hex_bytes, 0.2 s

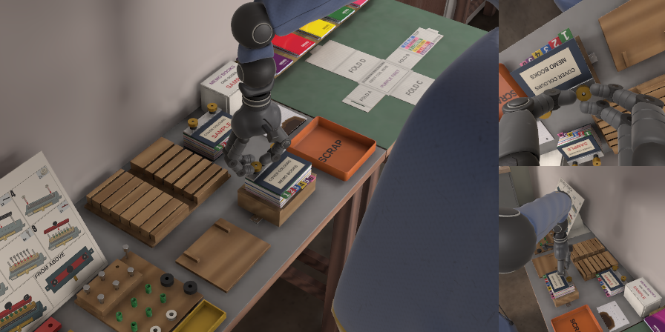R 19 1118 1228, 1 100 0, -92 1 -40, 12, tips 0 -20 158, 15 22 160, -15 7 157. Base. Camera 2028, 0 67 74, 100 0 0

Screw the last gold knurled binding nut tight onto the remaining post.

8068007CF8047FE80FD398007B380180085880280089280E800800800
